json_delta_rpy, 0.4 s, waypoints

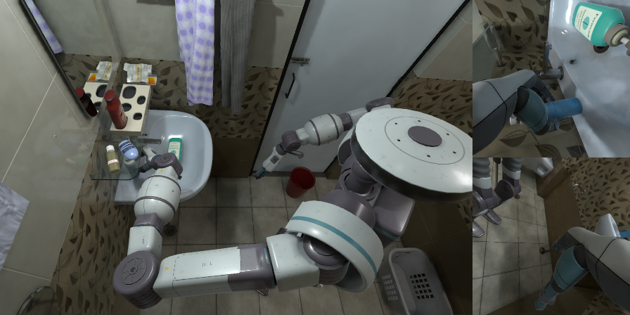R 376 -265 767, 33 -15 -93, 2 99 -15, 119, tips 21 -14 152, 30 130 154, 6 130 155. L 805 253 968, 53 63 -57, -77 64 0, 38, tips 21 -27 153, 30 -86 154, 6 -86 154. Base. Camera 162 502 2008, 26 -48 -84, -78 -61 11

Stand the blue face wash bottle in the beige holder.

{"right": {"position": {"x": -0.5, "y": -0.7, "z": -0.2}, "rotation": {"roll": 0.2, "pitch": 0.1, "yaw": -0.3}, "thumb": {"thumb_x": -0.1, "thumb_y": 0.0, "thumb_z": 0.0}}, "left": {"position": {"x": -8.8, "y": -13.2, "z": 20.0}, "rotation": {"roll": 0.1, "pitch": -0.1, "yaw": -0.2}, "grip": 0.20, "thumb": {"thumb_x": 1.9, "thumb_y": -25.0, "thumb_z": -6.0}, "index": {"index_x": -0.1, "index_y": 17.6, "index_z": -5.0}, "middle": {"middle_x": 0.1, "middle_y": 9.6, "middle_z": -2.9}}}
